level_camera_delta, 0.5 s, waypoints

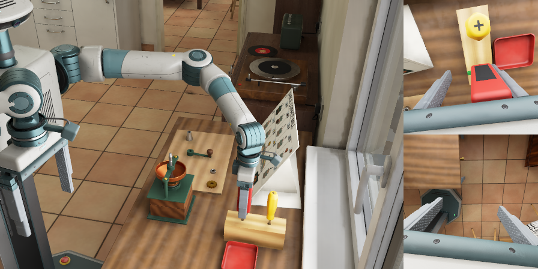R -308 620 693, 0 100 0, -36 0 -93, 128. L 145 964 1097, 0 100 0, -22 0 -98, 90. Base. Camera 1080, 0 54 84, 100 -1 0

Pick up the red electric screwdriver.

R500500500500500500500 L495481477500500500500 B500500500
